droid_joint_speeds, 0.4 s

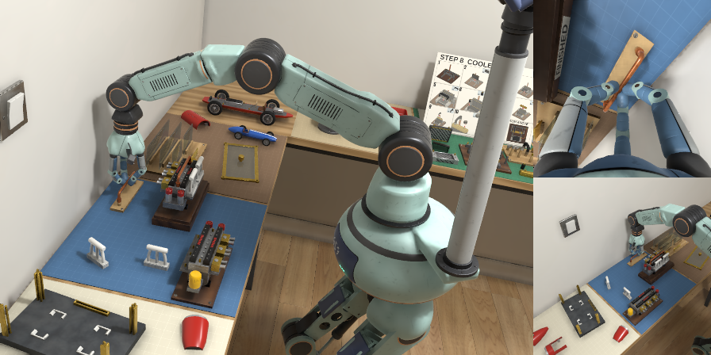R joints 24 57 55 4 61 -4, 591 -273 53, 0 0 -100, 93 -37 0, 4, tips 0 -13 147, 7 5 146, -7 5 146. Torso joints 270. Base. Camera 589 962 851, -25 -81 -52, -97 21 14

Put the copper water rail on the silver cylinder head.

[0.01, -0.12, 0.00, 0.00, 0.13, 0.00, 1.00, 0.000, 0.000, 0.000, 0.000, 0.000, 0.000, 0.000, 0.000, 0.000, 0.000, 0.000, 0.000, 0.000]
